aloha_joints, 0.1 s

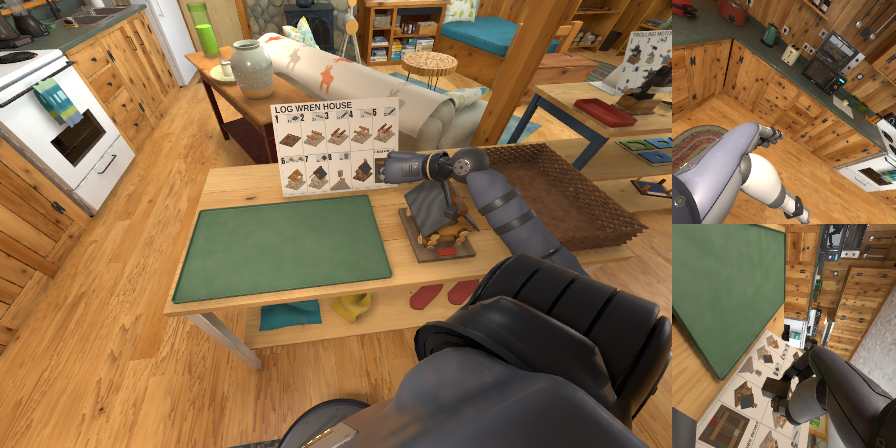R joints -20 49 36 114 76 -52 -88, 502 -515 186, 72 -38 -58, 47 88 0, 9, tips 15 29 124, 16 61 125, 6 45 63, -10 43 56, -22 42 51. L joints -37 100 77 129 63 -104 160, 485 384 506, 89 -7 -45, 6 -96 28, 96, tips 15 12 123, 21 -106 124, 4 -106 125, -13 -107 122, -28 -104 102. Torso joints 710. Base. Head -36 48. Camera 134 -76 622, 53 -37 -76, -58 -81 -1
[-0.647, 1.750, 1.345, 2.259, 1.093, -1.817, 2.785, 1.00, 0.015, 0.012, 0.123, 0.021, -0.106, 0.124, 0.004, -0.106, 0.125, -0.013, -0.107, 0.122, -0.028, -0.104, 0.102, -0.344, 0.863, 0.632, 1.991, 1.327, -0.912, -1.531, 0.09, 0.015, 0.029, 0.124, 0.016, 0.061, 0.125, 0.006, 0.045, 0.063, -0.010, 0.043, 0.056, -0.022, 0.042, 0.051, 0.710, 0.000, 0.000, 0.000, -0.623, 0.839]

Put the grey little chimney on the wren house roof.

[-0.647, 1.750, 1.345, 2.259, 1.093, -1.818, 2.785, 1.00, 0.015, 0.012, 0.123, 0.021, -0.106, 0.124, 0.004, -0.106, 0.125, -0.013, -0.107, 0.122, -0.028, -0.104, 0.102, -0.415, 0.855, 0.824, 1.953, 1.465, -1.014, -1.643, 0.00, 0.016, 0.044, 0.120, 0.018, 0.048, 0.121, 0.006, 0.045, 0.063, -0.010, 0.043, 0.056, -0.021, 0.042, 0.051, 0.710, 0.000, 0.000, 0.000, -0.623, 0.839]
